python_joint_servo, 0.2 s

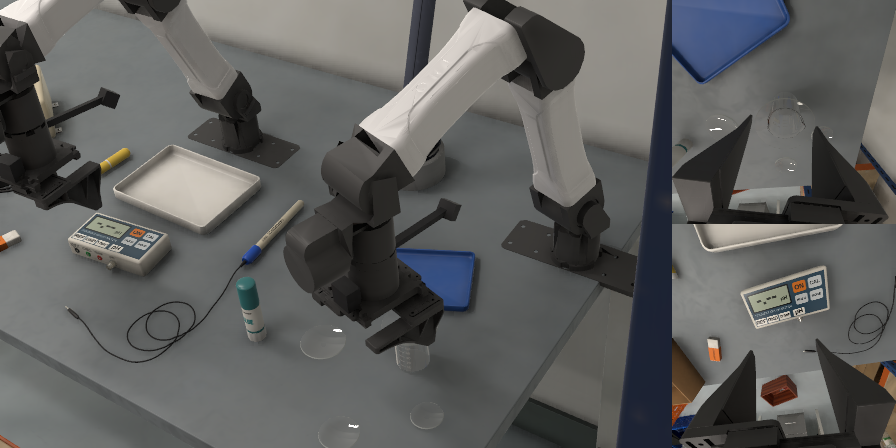R joints 0 23 75 80 89 -2, 398 -298 907, 3 2 -100, -4 100 1, 75. L joints 18 15 99 66 90 1, 336 207 853, 0 0 -100, 31 95 0, 75. Camera 1024 700 1712, -59 -50 -64, -57 81 -11
right.servo_j([0.003, 0.404, 1.309, 1.398, 1.555, -0.031])
right.gripper.move(0.075)
left.servo_j([0.323, 0.258, 1.726, 1.160, 1.566, 0.010])
left.gripper.move(0.075)

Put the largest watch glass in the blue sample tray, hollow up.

left.servo_j([0.323, 0.260, 1.726, 1.160, 1.566, 0.010])
left.gripper.move(0.071)
